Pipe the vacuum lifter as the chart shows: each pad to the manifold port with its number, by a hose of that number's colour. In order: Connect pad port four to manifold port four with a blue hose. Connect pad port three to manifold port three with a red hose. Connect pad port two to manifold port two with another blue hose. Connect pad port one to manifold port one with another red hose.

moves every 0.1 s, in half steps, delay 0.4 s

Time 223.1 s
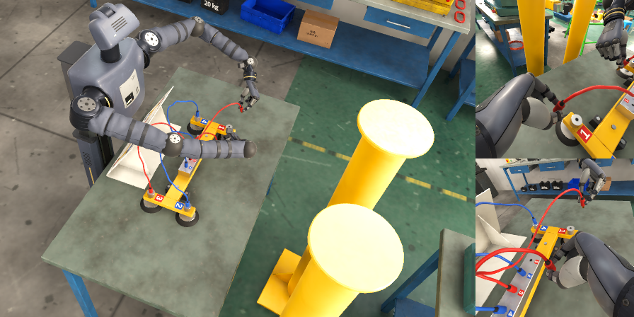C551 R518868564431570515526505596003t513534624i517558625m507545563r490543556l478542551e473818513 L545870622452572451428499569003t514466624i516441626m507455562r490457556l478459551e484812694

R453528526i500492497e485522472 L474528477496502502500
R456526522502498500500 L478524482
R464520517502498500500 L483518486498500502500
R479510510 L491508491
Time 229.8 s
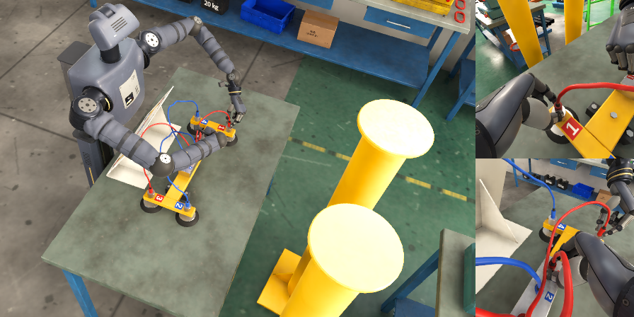C551 R498883576454588510520500598003t515534624i516559625m507544570r490540562l479540555e466822492 L534886612467588466429500570002t515466624i516441625m507456570r490460563l479461556e482811696

R500502498t503521492i502478490m500500497l500501498 L500500500t502478492i503520491m500500497r500499497l500499498
R500506498t504522492m500500497r500501498 L500504500i503521491m500500497
R500508498m500501498r500501498l500501499 L498506502500500498500r500499498l500499498
Ri502478490l500501499 L498506502t503477491m500499498r500499499l500499499
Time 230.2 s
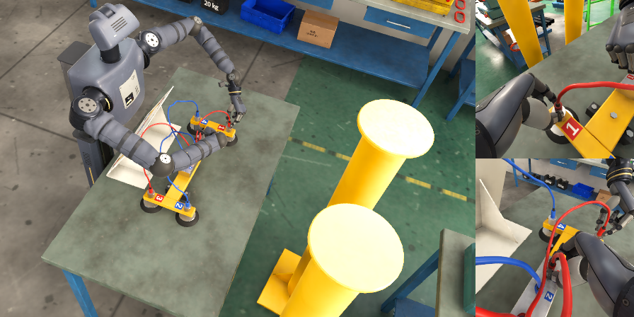C551 R499883576454588510520500598003t515534624i518558626m507544566r490541559l479540553e466822492 L534886612467588466429500570002t515466624i516441625m507456567r490460559l479460554e482811696

Rm500501499r500501499 Ll500499499
L500506500r500499499
hold
R500506496500502498500
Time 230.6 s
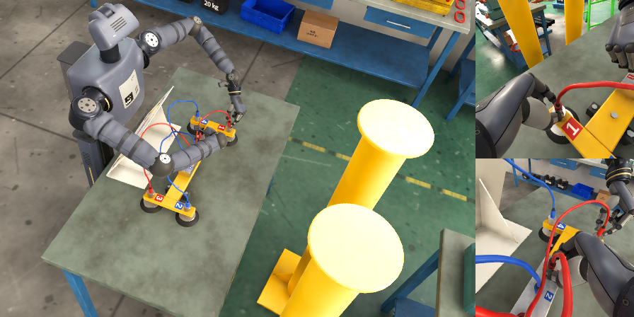C551 R499883576454588510520499598003t515534624i517558626m507545563r490542556l478541551e466822492 L534886612468588466429501570002t515466624i516441625m507456564r490459557l478459551e481811696

R500508496t505530486i506470485 L498508500t503470487i505529486r499499500
R501514494502500500500t505534483i507467482 L498512502498502500500t504466484i507532483
R501520494504500500500 L498518504496502498500t504466483i506533482
R501524492504500498500t505533484i507466481 L498524504496500496500
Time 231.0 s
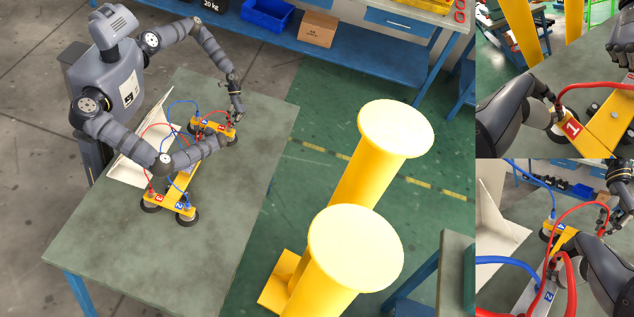C551 R499883576454588511521499598003t516534624i516558625m507545563r490542556l478542551e466822492 L534886612468588466429501570003t516466624i516441625m507455563r490458556l478458551e481811696

R501528492504500498500 L497528506e500506498
R501530492504500498500t503532484 L498530504498500498500r500499499e500506498
R501532492502500500500t501532484i507465481 L496532504e500508498
R501530492 L496532504
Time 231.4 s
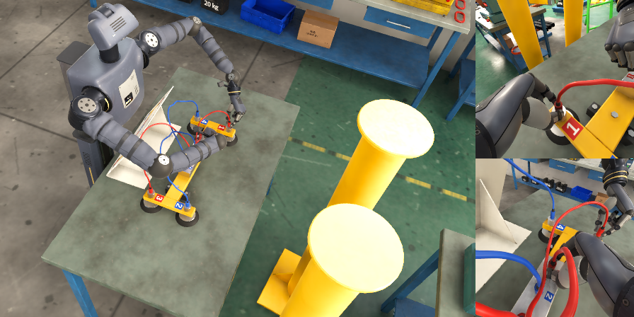C551 R499884576455588513521496598002t517535624i516559625m507545563r490542556l478542551e465823492 L534886612470588464429505571002t516465624i516441625m507455563r489457556l478458551e481811696

R501526492 L496526502
hold
L496526502502502502500
hold
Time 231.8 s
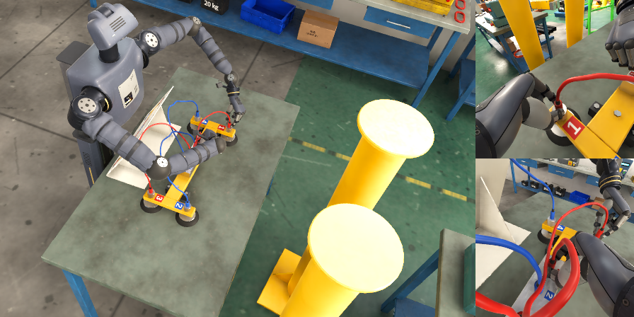C551 R499885576455588517521492598001t520536623i516559626m507545563r490542556l478542551e464826491 L534888613472588462429508570001t518464623i516441625m507455563r490457556l478458551e481812696

hold
hold
R501520494492500501500t500531485i507466481 L496520500505500507500t501469485i506533483
R500514496488500503500t500529487i507467483 L498512496509500509500t501470486i506531484
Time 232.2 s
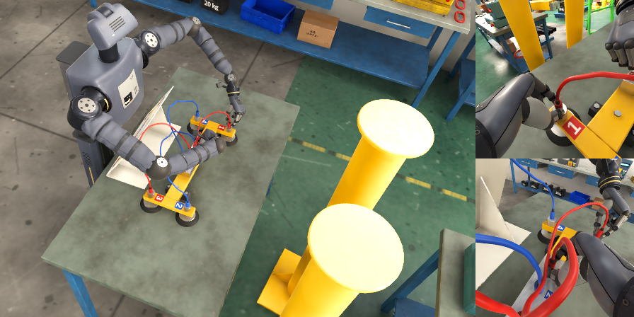C551 R499885576456588517521492597001t520536623i516559626m507545563r490542556l478542551e464826492 L534888613472588461429509570001t518464623i516441625m507455563r490457556l478458551e481812696

R502508498489500507500t500528487i506468484 L498508496507502513500t501471487i506530485
R502502500493500513500t500527488i506470485 L500504496500502516500t501472488i505529486
R504504498498500524500 L500504498490502521500i506528487
R504506496503500532500t501527488i506471486 L502506500480500524500t502472488i505527487
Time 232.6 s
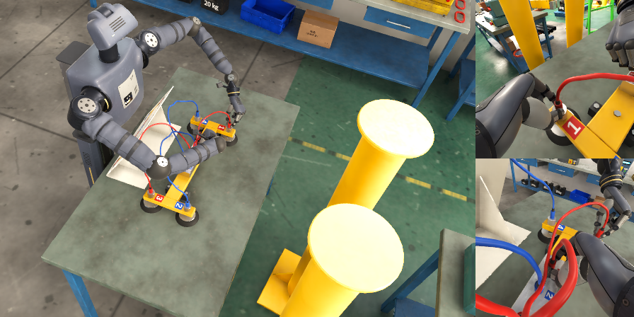C551 R499885576455588514521495598002t519535623i516559625m507545563r490542556l478542551e465825492 L534888613470588463429505570001t518464623i516441625m507455563r490457556l478458551e481812696

R504506496507500535500 L502506502475500526500t503472488
R504504496507498533500i506472487e509514551 L502506502476500524500
R502500496504498520500 L500500500484500517500i505527488
R500494498 L498494498
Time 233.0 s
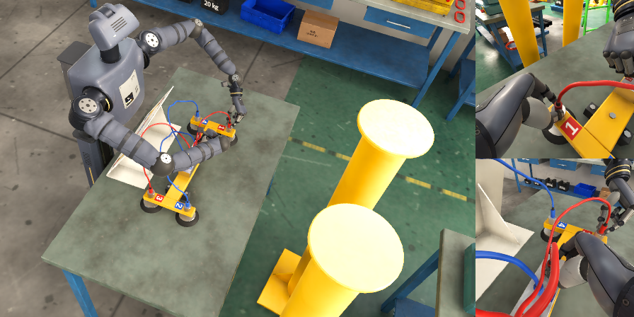C551 R499885576444582512521500598002t518535624i516559625m507545563r490542556l478542551e466825495 L534888613460582460429500571002t516465624i516441625m507455563r490457556l478458551e483813695

R498492498500500502500
L498494498
hold
hold
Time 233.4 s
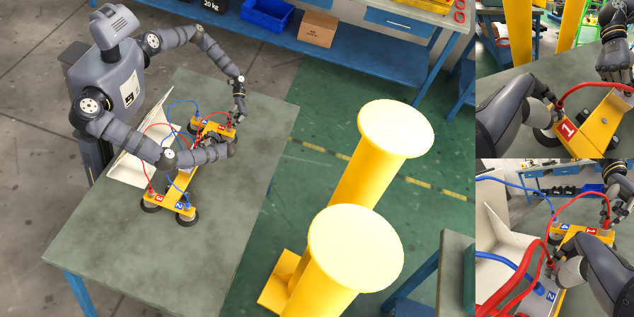C551 R499885576430570515520500598002t518535624i516559626m507545563r490542556l478542551e468828504 L535888613449570449429500570002t516465624i516441625m507455563r490457556l478458551e484818692

Lt505472488i505526488
Rt505526489 L498494498
L496492498
L496490496
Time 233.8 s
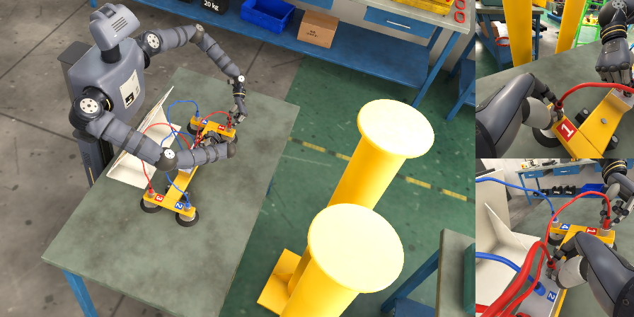C551 R499885576430569515521500598002t516535624i516559626m507545563r490542556l478542551e468828504 L535887613449570449429500570002t515465624i516441625m507455563r490457556l478458551e484818692

Lt507472488
hold
Rt505527488i505473487
Rt505525490i505475489 L498494498t507475489i505524489
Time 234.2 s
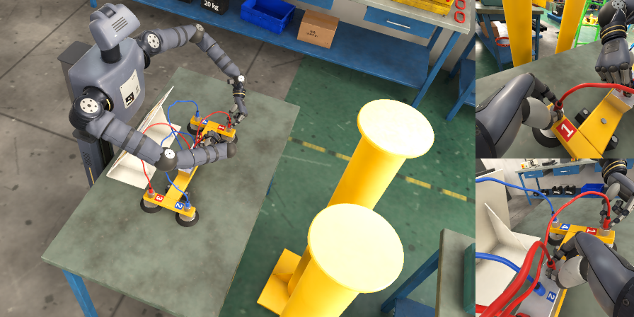C551 R499885576430569515520500598003t516534624i516559626m507545563r490542556l478542551e468828504 L534887613449570449429500570002t514465624i516440626m507455563r490457556l478458551e484818692

Rt502511496i502488496 Lt503488496i502511496
Rt500499500i500501500 Lt499500500i500499500
Rt500498500i500502500 Lt500502500i500498500
Rt500497500i500502500 Lt501502500i500497500
Rt500497500i499503500 Lt501503500i499496500
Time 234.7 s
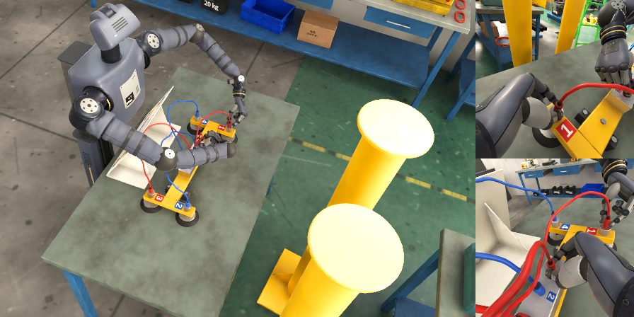C551 R499885576430569515520500598003t516534624i516559626m507545563r490542556l478542551e468828504 L534887613449570449429500570002t515465624i516440625m507455563r490457556l478458551e484818692

Rt500494500i499507499m500500502r500498502l500499501 Lt501507500i499494500m500500502r500501502l500501501
Rm500499507r500498506l501498505 Lt501506500m500501507r500502506l501502505
Rt499497500i500503499m500499505l500499504 Lt501503500m500500505r500501504l500501504
Rm500498505l500499503 Lm500500503r501503504l500501503
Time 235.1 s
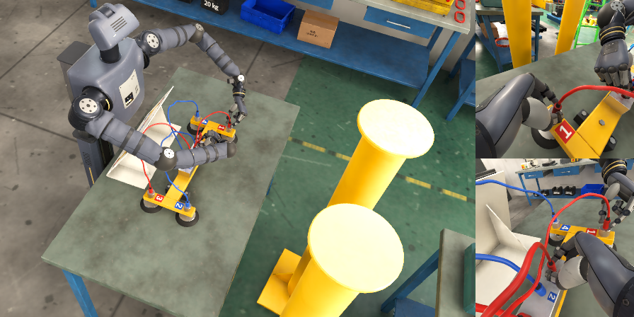C551 R499884576430569515521500598008t516531624i515563626m507545563r490542556l478542551e468828504 L534886612449569449429500571008t514469624i515437626m507455563r490457556l478458551e484818692

Ri500499500m500499504r500500502l500500502 Lm499502504r500502504l500500502
Rm500499504r500500502 Lm499502504
Rr500500502l500500502 Lr500500502l501500502
Rm500501502r500500502 Lm500499502r500500502
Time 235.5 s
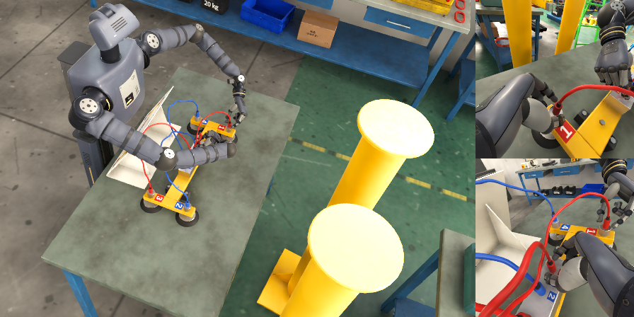C551 R499884576429569515520500598015t516526624i515568625m507544568r490540561l478540555e468828504 L534886612449569449429500571015t515474624i515432626m507456568r490458561l478460555e484818692

Rr500500502l500500502 Ll500500502
Rr500500502 Lr500499501l500500502
Rm499501501l501500501 Lm500499502
Rl501499501
L500502502
hold
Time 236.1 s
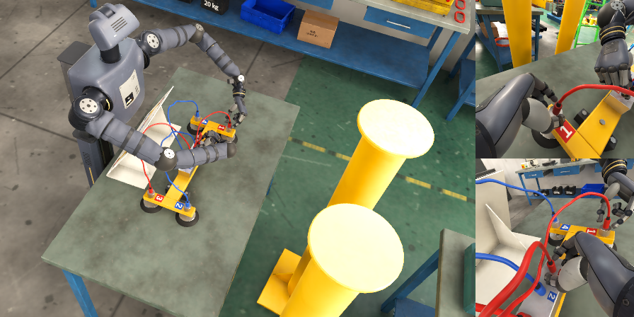C551 R499884576429569515520500598015t515526624i515568625m507543573r490540565l478540558e468828504 L534886612449569449429500570015t515474624i515432626m506457573r490460566l478460558e484818692

L500502500
hold
hold
R514486497 L507490507
R529472493 L515480513
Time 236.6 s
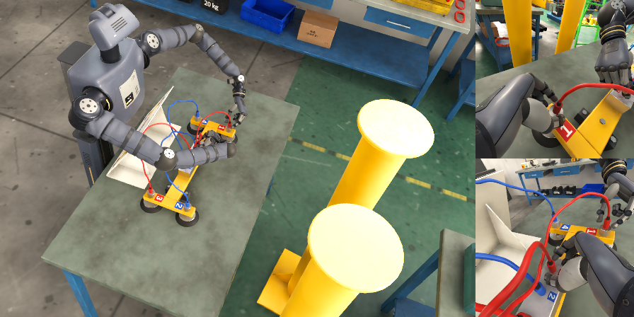C551 R499884576429569515520500598015t515526624i515568625m506544574r490540566l479539560e468828504 L534887613449569449429500570015t515474624i515432626m506457574r490460566l478460559e484818692

R542458482500504500500 L522470522
R549454469500508500500 L526466527
R547458446500518500500 L533462529
R535468427500528500500e489480433 L539462530
R531474413500532500500e478482417 L545464531
